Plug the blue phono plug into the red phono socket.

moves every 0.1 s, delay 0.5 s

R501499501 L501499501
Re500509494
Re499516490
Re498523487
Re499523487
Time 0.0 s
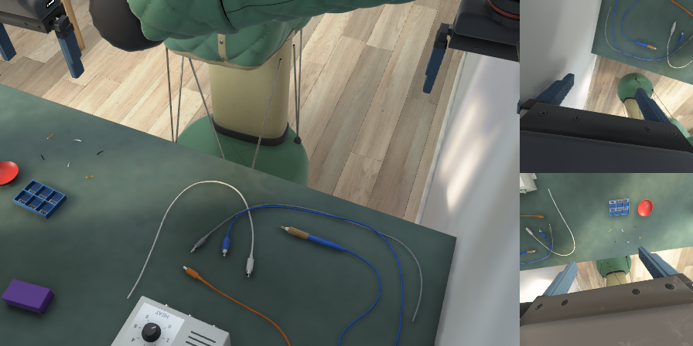C551 R421624396500600500406500533110e322585472 L574616370500600500406500533110e460599402

R501501500e500521488
R501509494e501511492
R501520487499499501500e503509491
R502531479498498501500e504516486
R502540473498498501500e505523482
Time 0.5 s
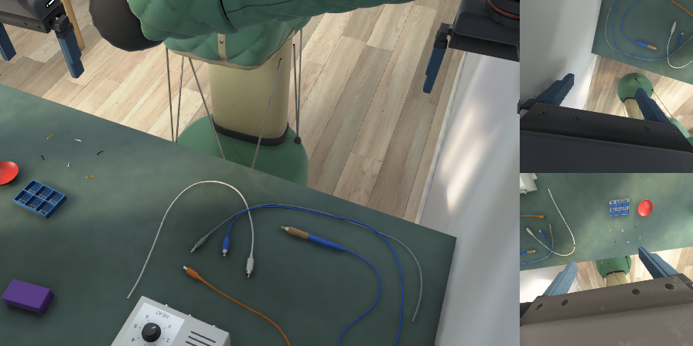C551 R421624396500600500406500533110e321592469 L574616370500600500406500533110e460599401

R501546469498498500500e506527480
R502547469497498501500e507528480
R506546469497499501500e510527478
R513543470497499501500e515525475
R525538471497498501500e522522470
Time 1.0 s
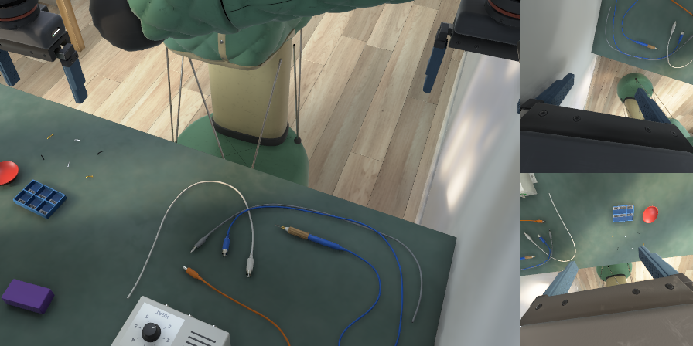C551 R421634389499600499405500532110e322596465 L574616370500600500406500533110e460599401

R535531473497498501500e529518467
R545524477497498500500e534522464
R551517481497498500500e539520463
R554511484497498501500e542514465
R554507486497498501500e545508467
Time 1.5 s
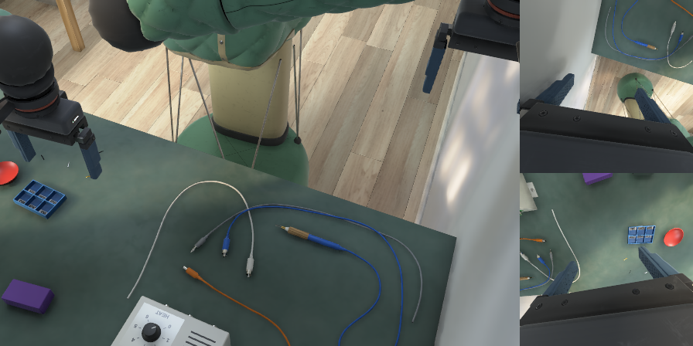C551 R425659372498600495404500529110e326607455 L574616370500600500406500533110e460599402

R554508487497498500500e544509470
R549507487497498500500e540508475
R541506490e536514478
R533504491498498500500e529519482
R523502494498499500500e521518487
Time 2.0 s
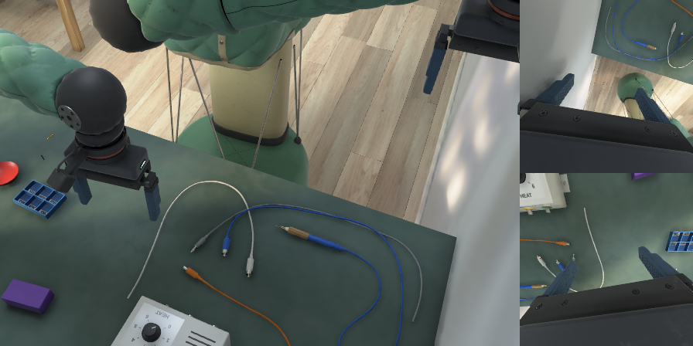C551 R452670361497600491403499525110e349615435 L574616369500600500406500533110e460599402

R514500497498499500500e514517491
R506499500e507513495
R502499501
hold
hold
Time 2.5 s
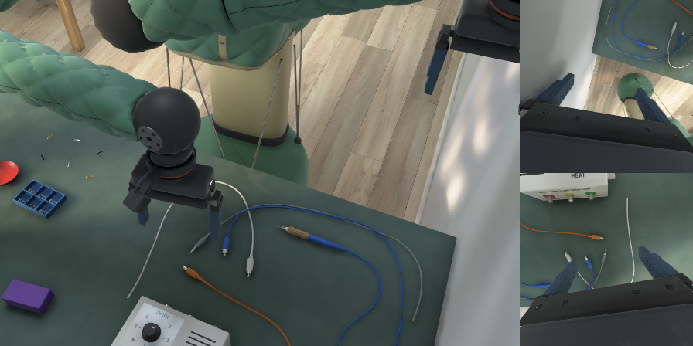C551 R473674355497599488403500522110e365619425 L574616369500600500406500533110e460599402

hold
hold
R499498501
hold
R499497502
R499496502
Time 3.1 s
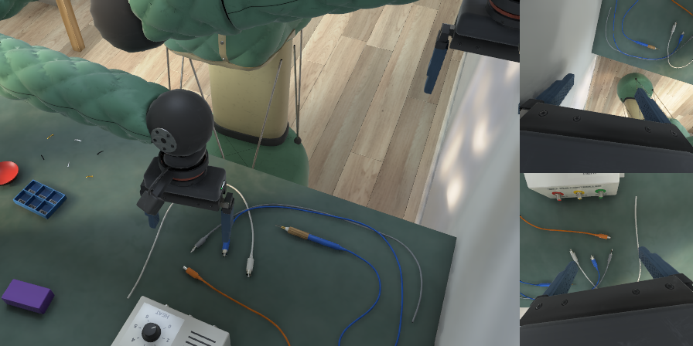C551 R475674354497599486402500522110e367621424 L574616370500600500406500533110e460599402

R499497502
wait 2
R508504505500499500460
R517511509501498500460
R525520512502496500460
R528525513502496500460
R522528511502496499464
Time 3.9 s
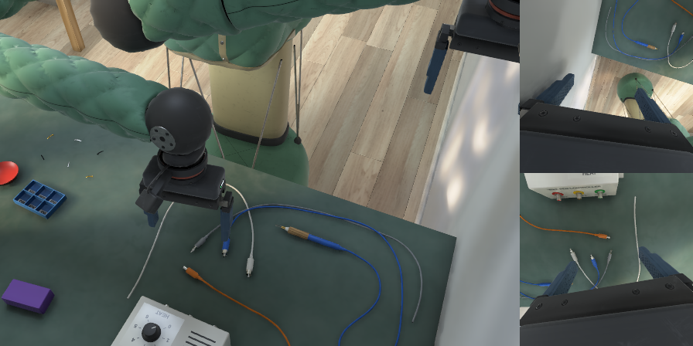C551 R474674355497599486402500522110e367621424 L574616369500600500406500533110e460599402

R514527508502495499500
R505520505
R502512503501498500500
R501506502
hold
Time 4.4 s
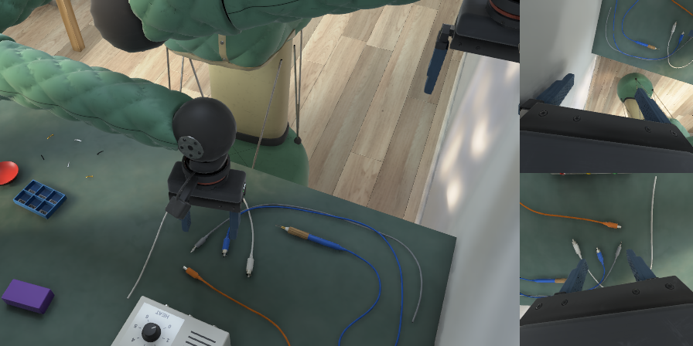C551 R483682358497599489402499518070e373625421 L574616369500600500406500533110e460599402

hold
hold
hold
R500504502500500499486
R500510502
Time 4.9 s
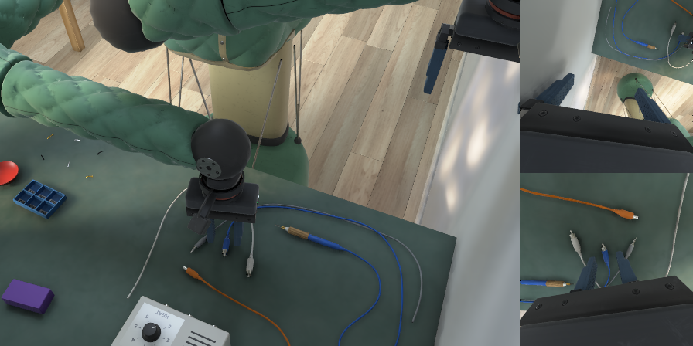C551 R487692361498600491401499512036e375631420 L574616370500600500406500533110e460599402

R500511501
R500507501
R500502501
hold
R500498501500499500478
hold
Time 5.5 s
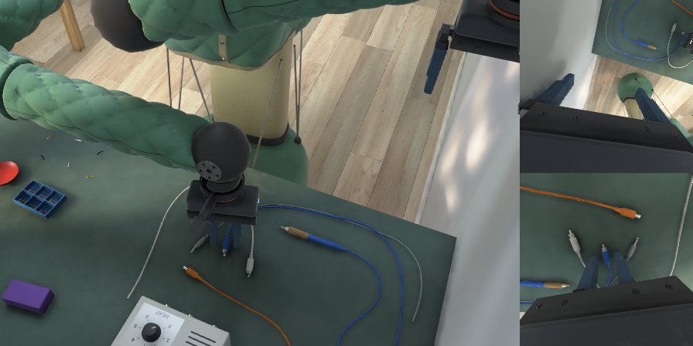C551 R488694361499600491401500512022e375633420 L574616369500600500406500533110e460599402

hold
hold
hold
hold
R499487502
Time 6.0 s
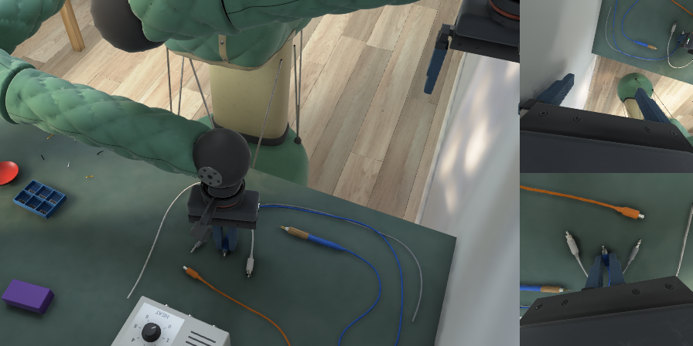C551 R488696361499600491401500512010e375634420 L574616369500600500406500533110e460599402

R499475501499501500500
R500460500499502500500
R500455496500504500500
R501457482501506500500
R502468467500507500500
R503485457500508500500
R502501452499508500500
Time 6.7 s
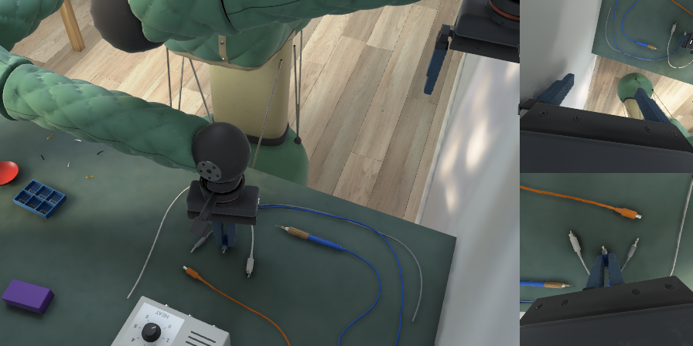C551 R488692361499600491401500512010e375632420 L574616369500600500406500533110e460599402

R501519460499508500500
R501529469499508500500
R499532478499508500500
R498528485499508500500
R497516489499506500500
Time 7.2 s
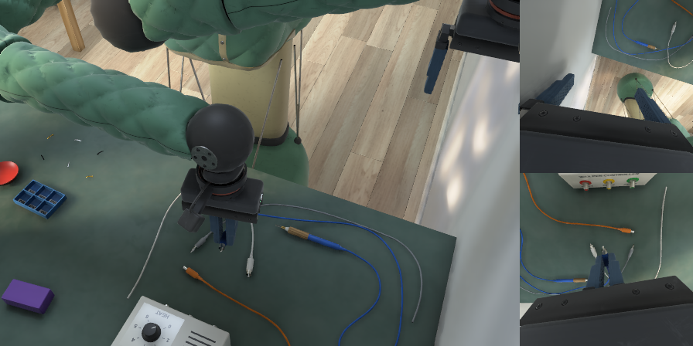C551 R489674348498600492403500523010e383623418 L574616369500600500406500533110e460599402

R497506492499504500500
R497501496
R498500498
R498499499
R499498500
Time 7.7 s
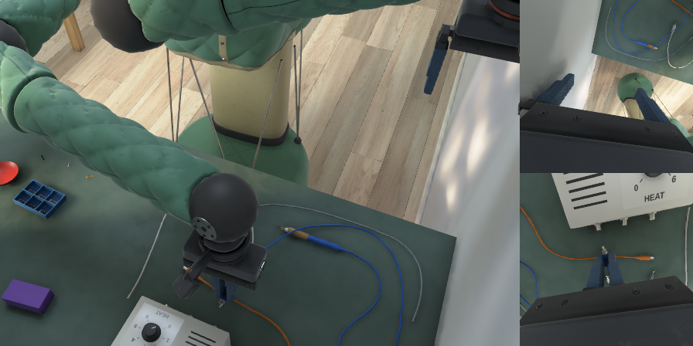C551 R489689331497600492408500538010e393631415 L574616369500600500406500533110e459599402

hold
hold
hold
R499498500
R499498498
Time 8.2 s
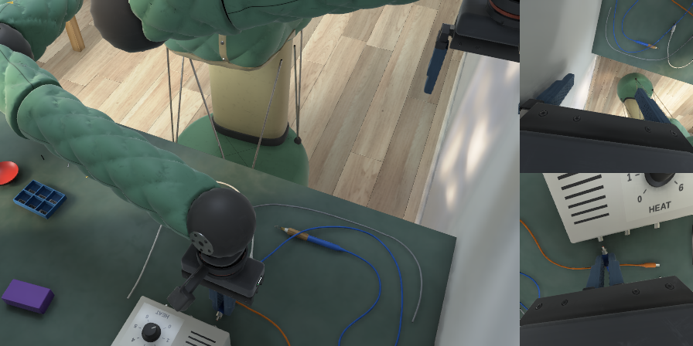C551 R488690329496600492408500540010e394632415 L574616370500600500406500533110e460599402

R498499498
R498499498
R498498498
R499498499
R498498499
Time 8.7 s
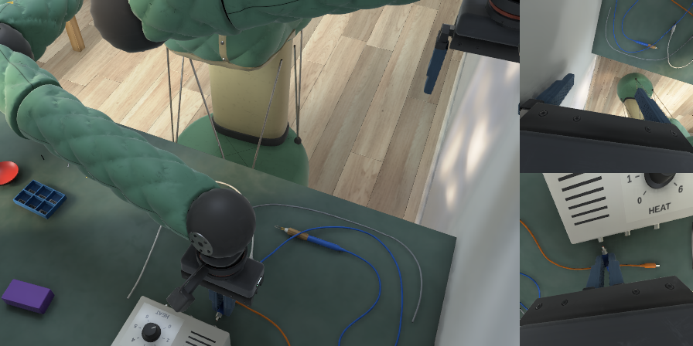C551 R488690328496600492408500540010e394632415 L574616369500600500406500533110e459599402

hold
R499498499
R498498499
R498498499
R498498499
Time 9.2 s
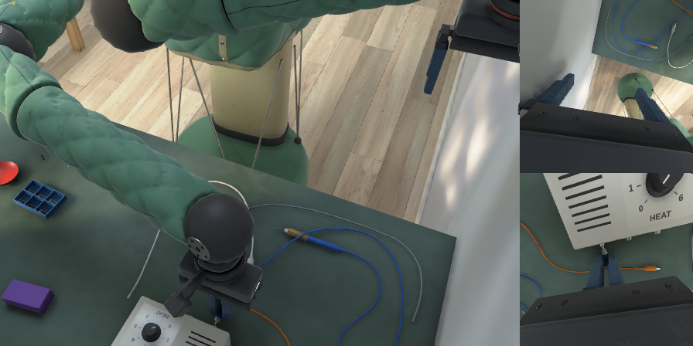C551 R488690327496600492408500540010e395632415 L574616369500600500406500533110e459599402

R498498498
R498498498
hold
hold
hold
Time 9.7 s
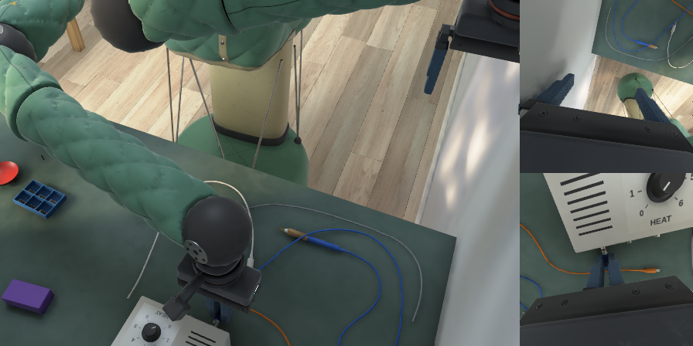C551 R487690325496600492408500540010e395632415 L574616369500600500406500533110e459599402

hold
R498498499
R498498498
R497498497
R497498497499500500500
R497498496
